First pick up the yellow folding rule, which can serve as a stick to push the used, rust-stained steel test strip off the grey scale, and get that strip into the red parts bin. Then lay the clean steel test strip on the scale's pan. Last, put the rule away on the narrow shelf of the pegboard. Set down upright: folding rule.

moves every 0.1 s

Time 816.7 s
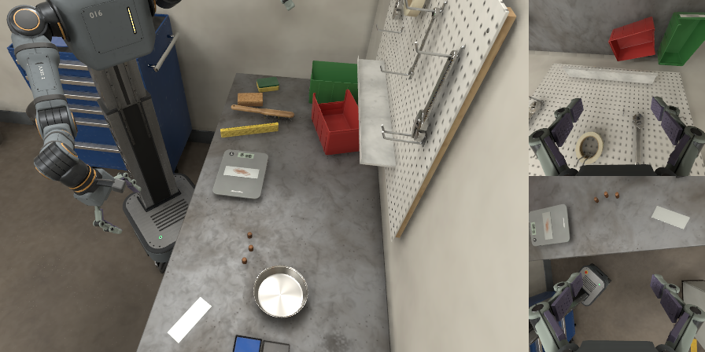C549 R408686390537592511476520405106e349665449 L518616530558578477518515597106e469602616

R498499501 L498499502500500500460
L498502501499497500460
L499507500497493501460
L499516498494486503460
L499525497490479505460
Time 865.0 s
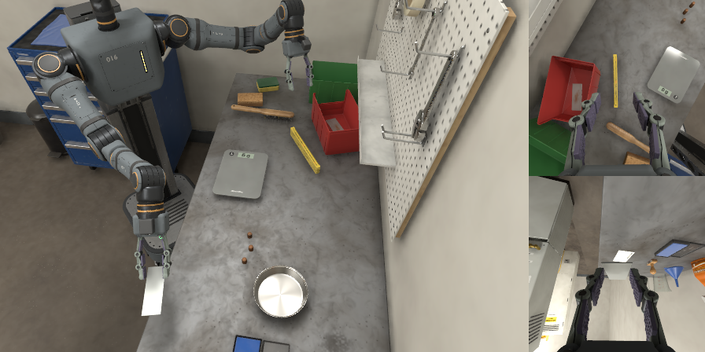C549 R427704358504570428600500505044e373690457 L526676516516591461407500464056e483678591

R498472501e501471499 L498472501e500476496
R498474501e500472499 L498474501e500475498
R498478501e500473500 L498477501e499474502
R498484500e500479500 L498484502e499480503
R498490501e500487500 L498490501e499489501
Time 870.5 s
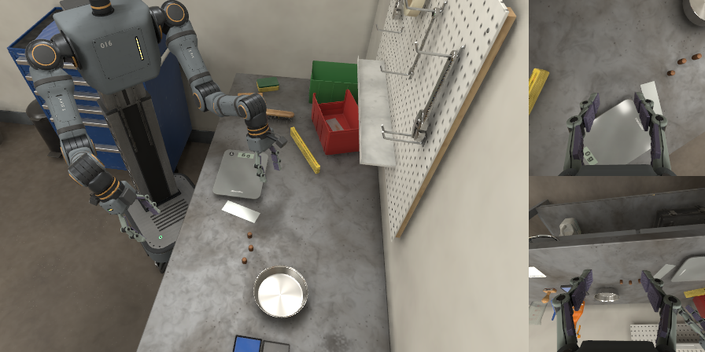C549 R414710395545589490526498597080e348700459 L500714448522594475436495424060e444695523

R483495491499508503500 L462534455502488499500
L462536459502488499500
L464540466502487499500
L468542474502488499500
L477537484502490499500
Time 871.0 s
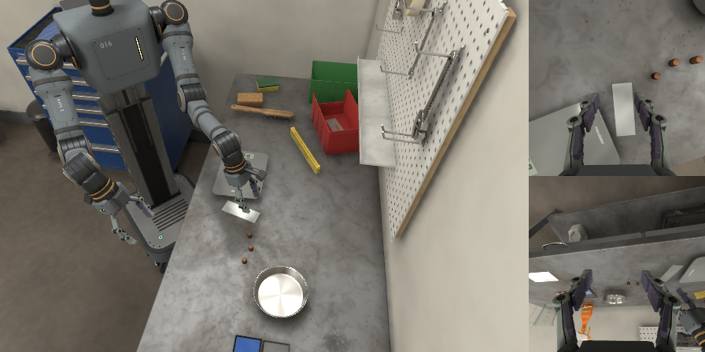C549 R409709393542590486533500595080e346700458 L485730431527595484451499413060e433689512

L486528493501493500500
L494516499
hold
hold
hold
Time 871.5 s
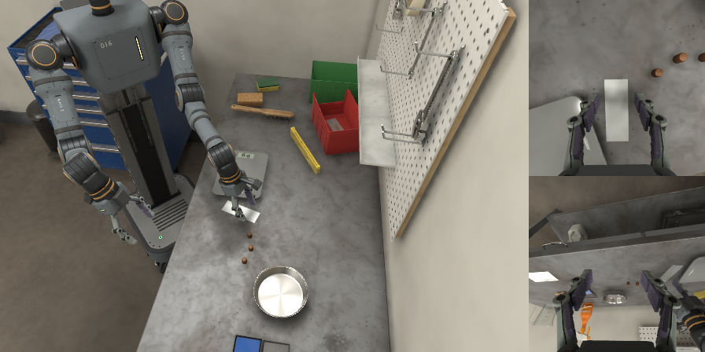C549 R410709393542590486532500595080e346700458 L481738429528595487456500410060e431688511

hold
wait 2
R501499502 L502499503
hold
hold
R501498502
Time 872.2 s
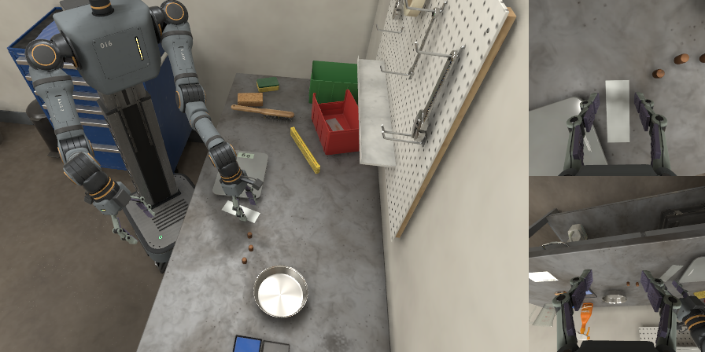C549 R410709393542590486532500595080e346700458 L482738429528595487456500410060e432688511

hold
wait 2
L500500502
L500502501
L500504501
L499505501
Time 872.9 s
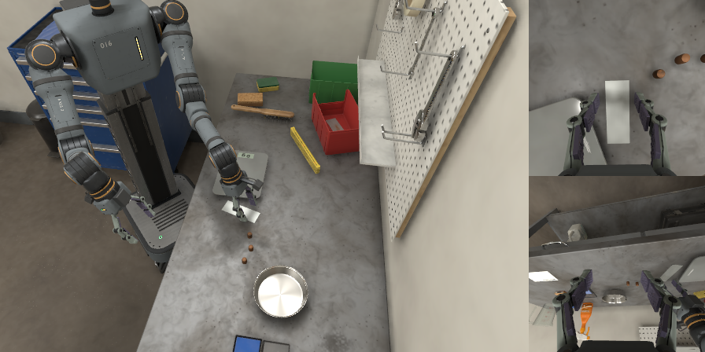C549 R410709393542590486532500595080e346700458 L482739429528595487456500410060e432688511

L499505502
L499504502
L499503502
L500503502
L500503502
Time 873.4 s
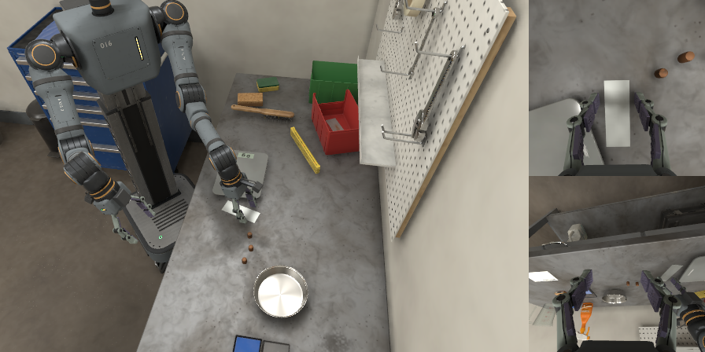C549 R410709393542590486532500595080e346700458 L481741429528595487456500410060e432688511

L500503502
L499503502
L500499502
hold
hold
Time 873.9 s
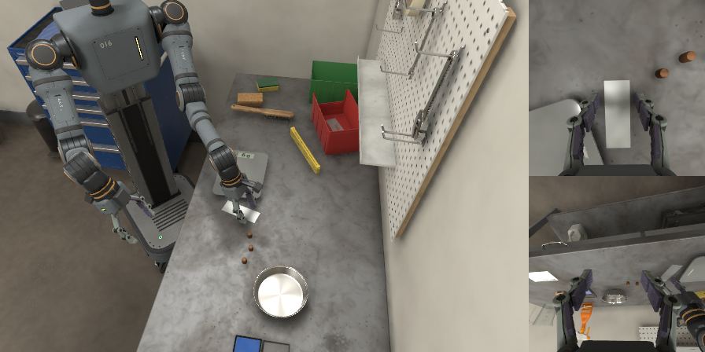C549 R410709393542590486532500595080e346700458 L482742429528595486456500410060e432688511

hold
hold
hold
L499499502500500500470
hold
hold
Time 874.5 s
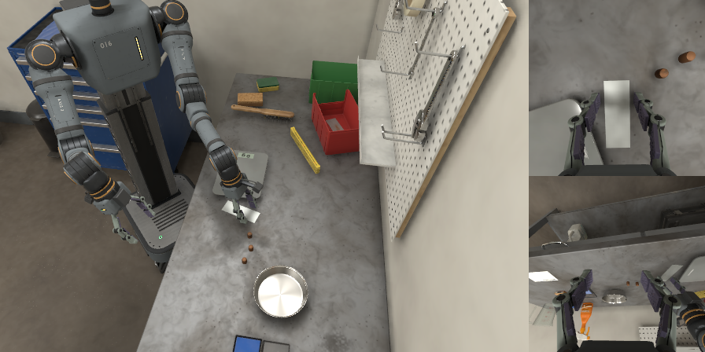C549 R410709393542590486532500595080e346700458 L481741429528595486456500410053e432688511

L500500502
hold
hold
hold
L500498503
L500493504
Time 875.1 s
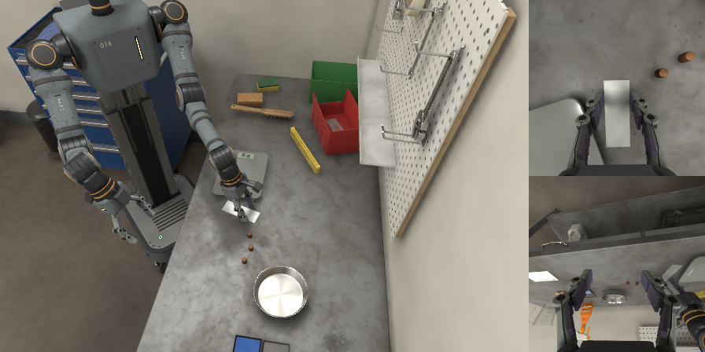C549 R410709393542590486532500595080e346700458 L481741429528595486456500410043e432688511

L500486505
L499479506
L498478506
L498483506
L499489504
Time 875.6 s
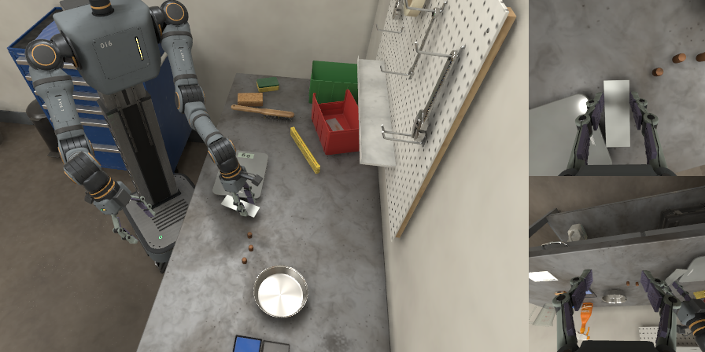C549 R410709393542590486532500595080e346700458 L481735430528595486456500410043e430690512

hold
hold
hold
hold
L500493507500505500500
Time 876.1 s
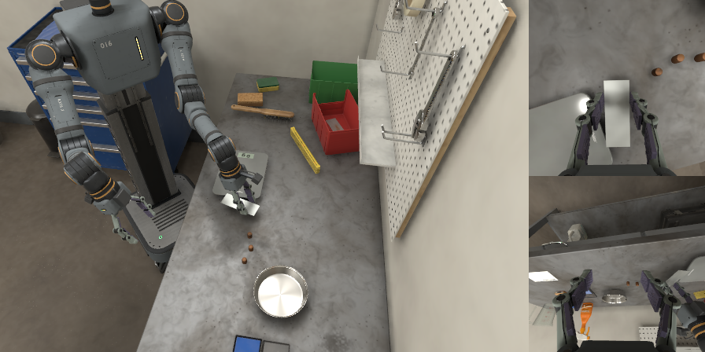C549 R410709393542590486532500595080e346700458 L481734431528595487456500410043e430690512

L500488512500511500500
L500484519500517500500
L499483523500520500500
L499486527500522500500
L498489530500522500500
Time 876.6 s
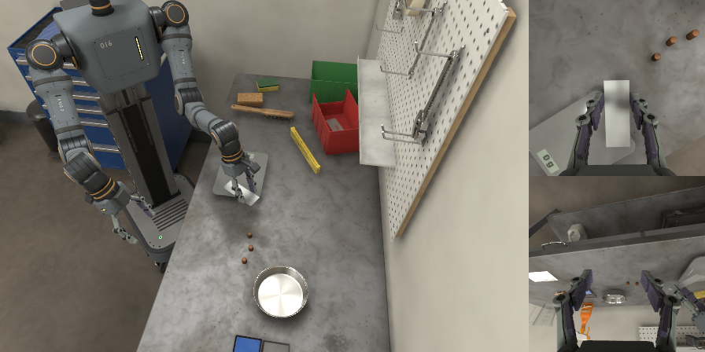C549 R410709393542590486532499595080e346700458 L481728439524595479434500425043e428697517

L497493532500522501500
L495496533501522501500
L494498533501523501500
L493500533501523500500
L493502532501523500500
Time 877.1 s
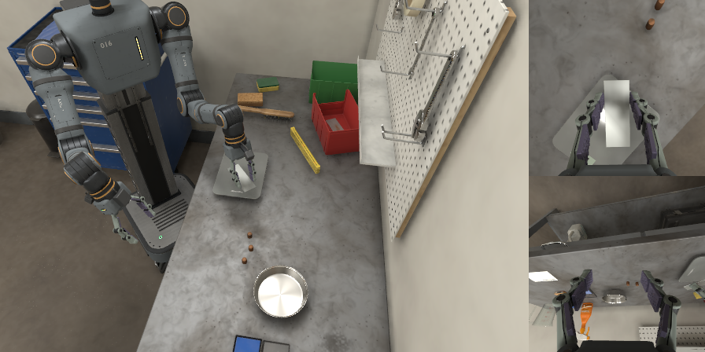C549 R410709393542590486532499595080e346700458 L479726452515595472413500450043e427706527

L492505531501523500500
L492511528501522500500
L493517524501520500500
L495519518500516500500
L496518512500511500500
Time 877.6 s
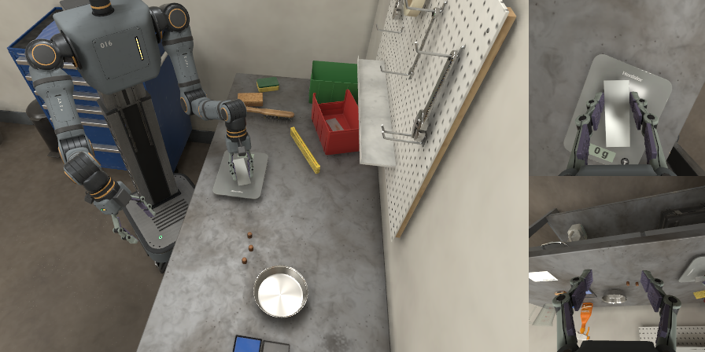C549 R410709393542590486532499595080e346700458 L476732462507595470403500477043e428712538

L498515506
L499512503
L499508501
hold
hold
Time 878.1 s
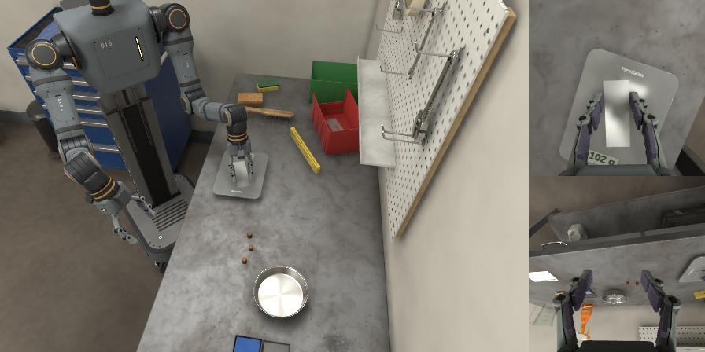C549 R410709393542590486532500595080e346700458 L476737463507595469402500480043e427714541

hold
L499500501500501500514
hold
hold
hold
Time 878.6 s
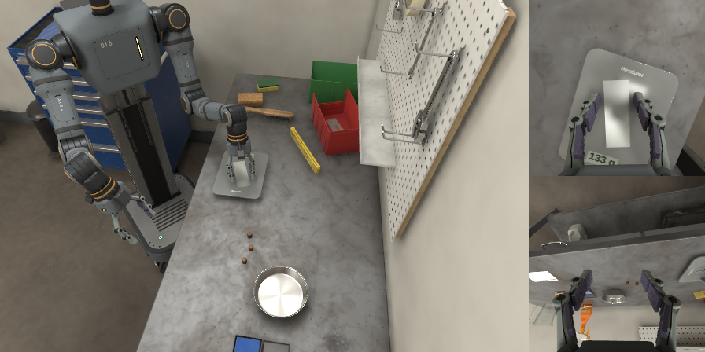C549 R410709393542590486532500595080e346700458 L476737463506595469402500481058e427714541

hold
hold
L500494502
L502485502
L510476506500499500488
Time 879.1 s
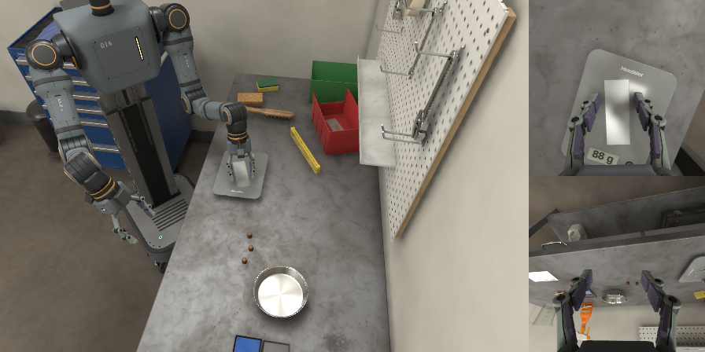C549 R410709393542590486532500595080e346700458 L476734463506595469402500481058e428714541

L524472513500498500500
L539475522500496500500
L551481528499496500500
L557488532499495499500
L559492534499496499500
